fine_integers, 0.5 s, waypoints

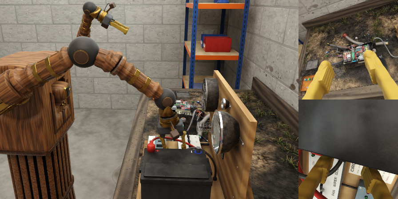R 617 -191 876, 20 0 -98, -98 9 -20, 44. L 356 431 1244, 85 9 -51, 6 -100 -7, 48. Camera 570 -1024 1386, -5 94 -35, 100 6 0
61720,-19123,87601,-20155,21972,-2059,4422,35644,43142,124422,-26539,-243,-14993,4839

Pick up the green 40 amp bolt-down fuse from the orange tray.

57761,-18498,99969,-19978,21780,-2631,5284,35582,43131,124484,-26540,-239,-15006,4839
